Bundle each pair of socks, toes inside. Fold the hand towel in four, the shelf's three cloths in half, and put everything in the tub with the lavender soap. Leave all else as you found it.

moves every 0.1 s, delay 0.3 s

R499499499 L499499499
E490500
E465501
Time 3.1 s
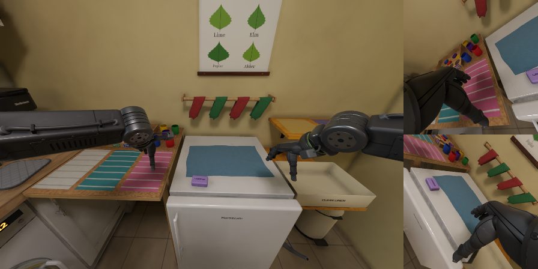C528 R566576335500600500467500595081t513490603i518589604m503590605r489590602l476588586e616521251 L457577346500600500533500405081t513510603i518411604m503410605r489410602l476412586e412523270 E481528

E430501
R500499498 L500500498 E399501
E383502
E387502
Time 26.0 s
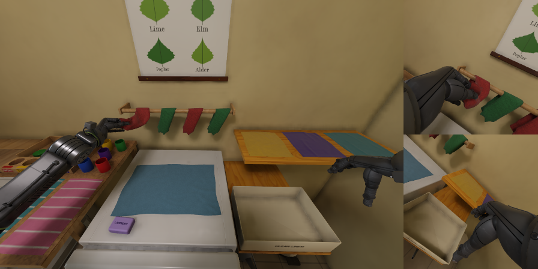C532 R598574308500600500500500600081t513490603i518589604m503590605r489590602l476588586e618520213 L424562374566530569563528428000t514463605i518455606m503459606r490462602l477460592e382582262 E500532

L505486485499502522500e494482496
L505487485500502522500e495484496
L505488485500503522500e496484497
L504488484500506521500
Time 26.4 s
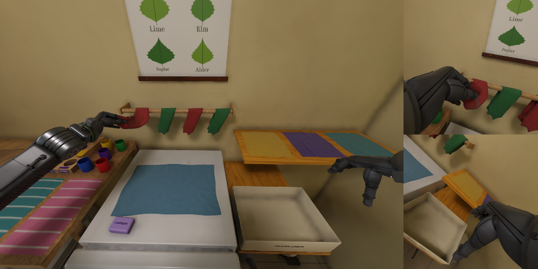C532 R598574308500600500500500600081t513490603i518589604m503590605r489590602l476588586e618520213 L425557369557547568552543426000t514463605i518455606m503459606r490462602l477460592e379574260 E500532

L505488484501509520500
L504488483501512519500
L504488483501513519500
L504488482501513519500
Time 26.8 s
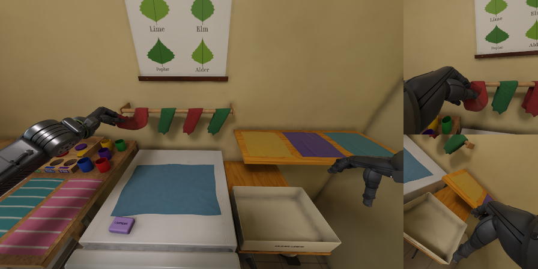C532 R598574308500600500500500600081t513490603i518589604m503590605r489590602l476588586e618520213 L426555365548559566539553425000t514463605i518455606m503459606r490462602l477460592e378570259 E500532

L504489482501512519500
L505490481501513519500
L505491481501513519500
L506492480501513519500
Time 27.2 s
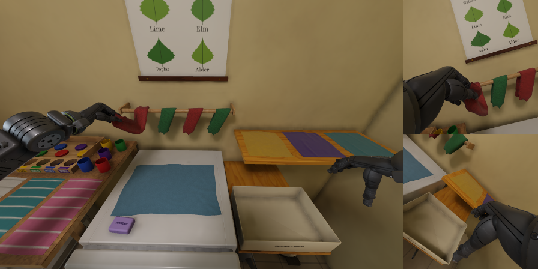C532 R598574308500600500500500600081t513490603i518589604m503590605r489590602l476588586e618520213 L427551359541569559512561421000t514463605i518455606m503459606r490462602l477460592e376564255 E500532

L506492479502513519500
L507494479501512519500
L508495478501513519500
L510497477500515516500
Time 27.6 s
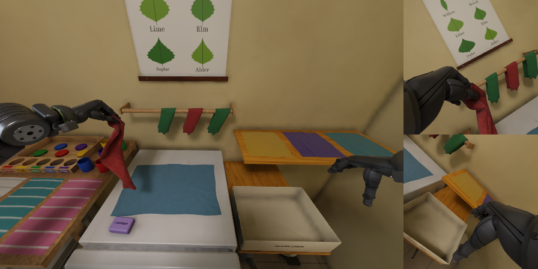C532 R598574308500600500500500600081t513490603i518589604m503590605r489590602l476588586e618520213 L429549353535576555490561422000t514463605i518455606m503459606r490462602l477460592e375562253 E500532

L513498476500518512500
L518500475498520507500
L524502473497521505500
L531504472496522504500
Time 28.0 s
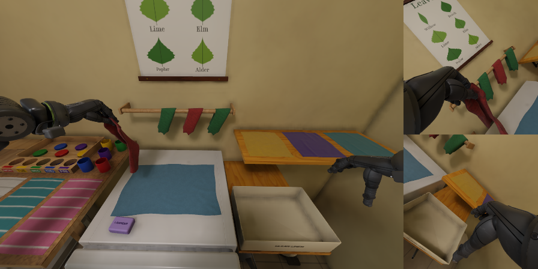C532 R598574308500600500500500600081t513490603i518589604m503590605r489590602l476588586e618520213 L432548345527582550463557427000t514463605i518455606m503459606r490462602l477460592e374560251 E500532

L537504470497523504500
L543505470497523503500
L547506470496523503500
L550507471496523503500e509506527
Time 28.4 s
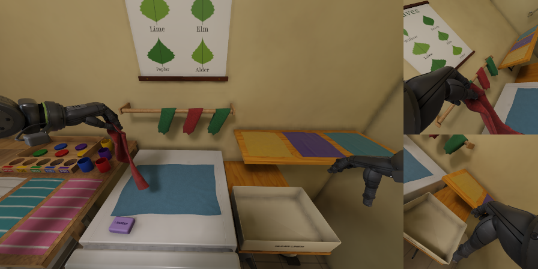C532 R598574308500600500500500600081t513490603i518589604m503590605r489590602l476588586e618520213 L440549337532585542445553435000t514463605i518455606m503460606r490462602l477460592e375560251 E500532

L552507472496523504500e511505531
L553507474496522504500e516507538
L552507476496522504500e520506541
L551508479497520503500
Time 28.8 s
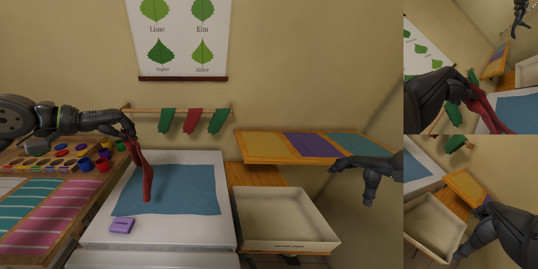C532 R598574308500600500500500600081t513490603i518589604m503590605r489590602l476588586e618520213 L458551326539588527426547452000t514463605i518455606m503460606r490462602l477460592e377562260 E500532

L550507482498518502500
L551508484499516500500
L552507485500514500500
L554508486500513499500
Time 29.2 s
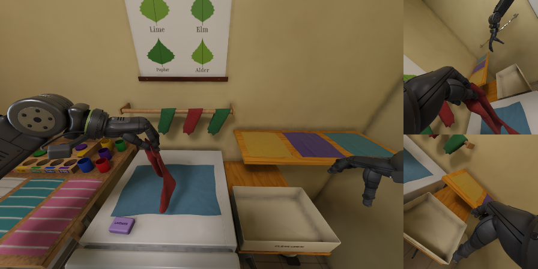C532 R598575308500600500500500600081t513490603i518589604m503590605r489590602l476588586e618520213 L473554319539591516415542468000t514463605i518455606m503460606r490462602l477460592e382564270 E500532

L555508487500512500500
L557509488500513499500
L558509489500513500500e543502536
L559510491501513499500
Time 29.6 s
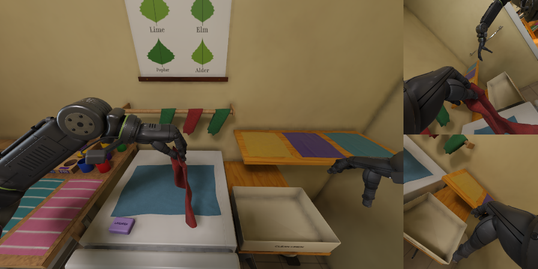C532 R598575308500600500500500600081t513490603i518589604m503590605r489590602l476588586e618520213 L493557314541591508411542483000t514463605i518455606m503460606r490462602l477460592e395567287 E500532

L557509492501512500500
L541507495
L522503497500504499500
hold
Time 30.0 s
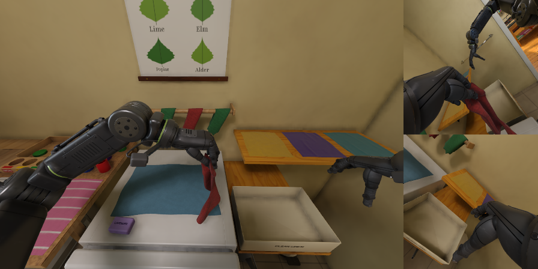C532 R598574308500600500500500600081t513490603i518589604m503590605r489590602l476588586e618520213 L510560311542591502409542495000t514463605i518455606m503460606r490462602l477460592e406567296 E500532

hold
hold
hold
hold
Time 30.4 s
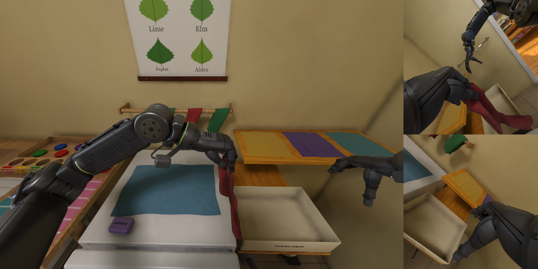C532 R598574308500600500500500600081t513490603i518589604m503590605r489590602l476588586e618520213 L518561310542591500409542500000t514463605i518455606m503460606r490462602l477460592e415568301 E500532

hold
hold
hold
hold
